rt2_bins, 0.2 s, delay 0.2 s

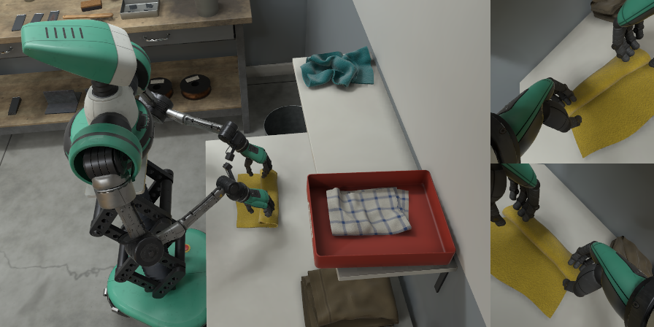R 434 -98 843, -3 4 -100, 99 16 -2, 32, tips 15 24 124, 21 70 125, 4 71 125, -13 71 122, -28 73 109. L 446 70 842, -3 -5 -100, -98 19 2, 32, tips 15 -24 125, 21 -70 126, 4 -70 125, -13 -70 121, -28 -72 109. Base. Camera 393 -1133 2241, 1 67 -74, 100 -7 -6

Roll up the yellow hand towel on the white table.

0 131 128 129 128 135 128 170 128 128 128 128 128 128 128 128 128 128 128 128 128 128 128 133 127 130 128 135 128 171 128 128 128 128 128 128 128 128 128 128 128 128 128 128 128 128 128 128
